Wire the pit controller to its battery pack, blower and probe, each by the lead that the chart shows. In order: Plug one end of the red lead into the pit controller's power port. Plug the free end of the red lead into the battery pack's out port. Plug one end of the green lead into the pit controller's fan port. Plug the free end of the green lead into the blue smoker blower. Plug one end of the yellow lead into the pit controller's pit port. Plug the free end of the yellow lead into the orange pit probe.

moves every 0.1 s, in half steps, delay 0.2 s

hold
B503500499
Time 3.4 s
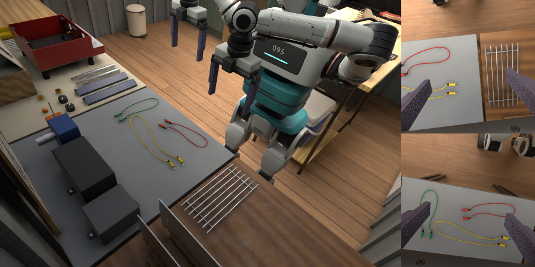C545 R497617475500600500572500430128e501555549 L533622408500600500572500430128e605557388

B508500498
B511500497
hold
B502500500
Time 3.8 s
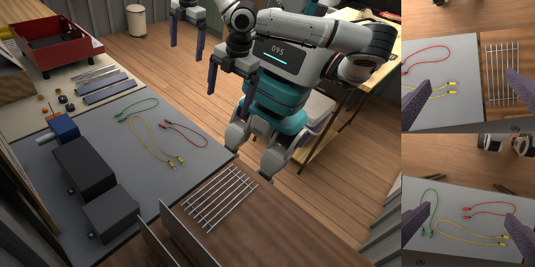C545 R495617473500600500571500430128e499555548 L530622406500600500571500430128e603557386

B501500500
B502500499
B503500499
B504500499
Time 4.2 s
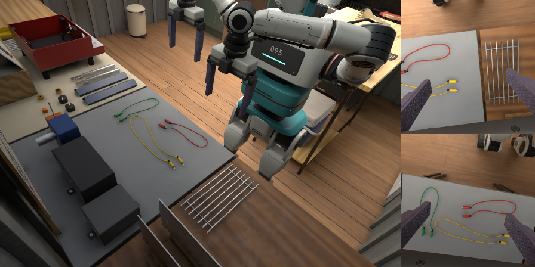C545 R495616473500600500571500430128e499555548 L530622406500600500571500430128e602557386

B505500499
B506500499
B506500498
B507500498
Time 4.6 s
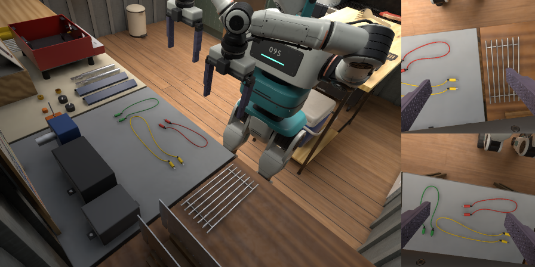C545 R493617471500600500571500429128e497555546 L528622404500600500571500430128e600557384

B508500498
B509500498
B509500498
B509500498
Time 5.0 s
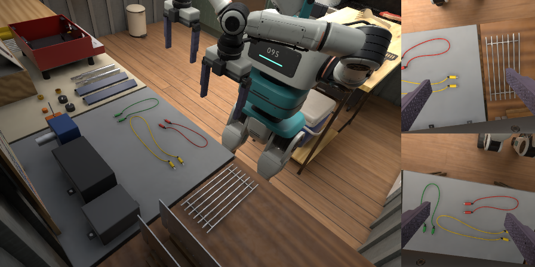C545 R491617470500600500570500429128e495555545 L525622402500600500571500429128e597557381

B509500497
B510500497
B511500497
B511500497
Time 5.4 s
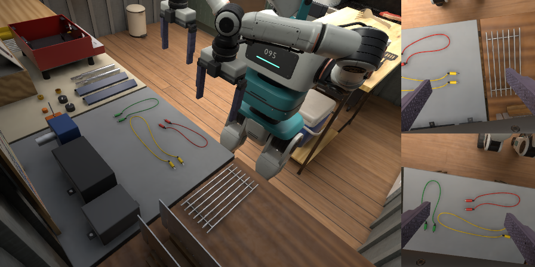C545 R488617468500600500570500429128e494555543 L522622400500600500570500429128e594557379

B510500497
B510500498
B511500498
B511500497
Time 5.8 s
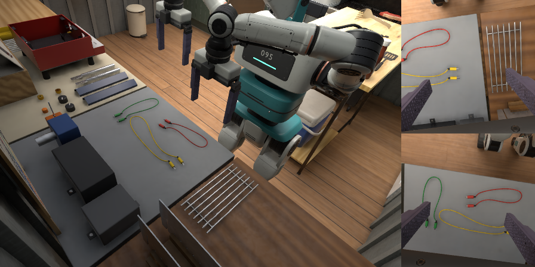C545 R484617465500600500569500428128e490555540 L517622397500600500569500428128e589557375

B510500497
B509500498
B509500498
B509500498
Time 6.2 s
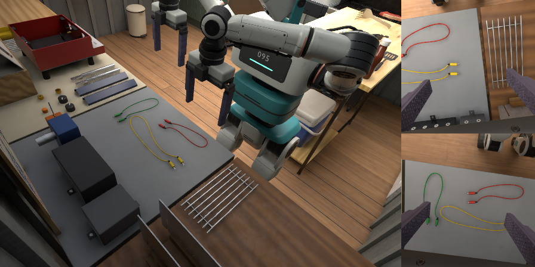C545 R481617463500600500569500427128e487555538 L513622395500600500569500428128e585557372

B509500498
B508500498
B507500498
B506500498
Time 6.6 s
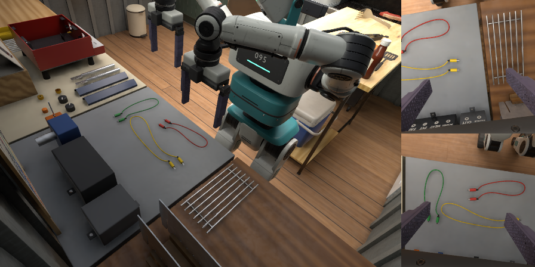C545 R478617461500600500568500427128e485555536 L510622392500600500568500427128e582557370

B505500498
B505500499
B504500499
B503500499
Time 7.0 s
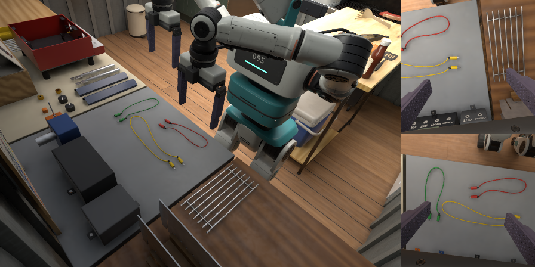C545 R476617460500600500568500427128e484555535 L508622391500600500568500427128e580557368

hold
hold
hold
hold
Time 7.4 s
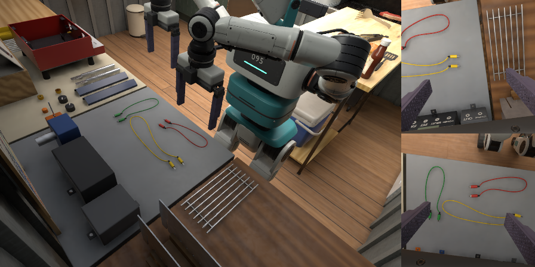C545 R475617460500600500568500426128e483555534 L507622391500600500568500427128e579557367

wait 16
B500500504
B500500518
B500500534
R502500497 L502500497 B500500544
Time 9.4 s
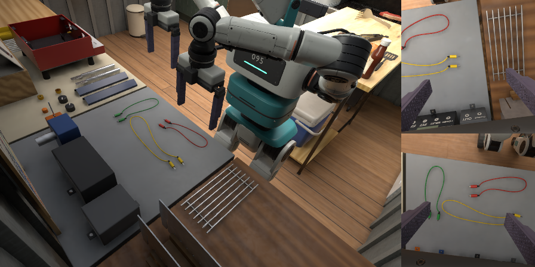C545 R476617459500600500569500427128e483555534 L508622390500600500569500427128e579557367

B500500542
B500500528
hold
R498500503 L498500503
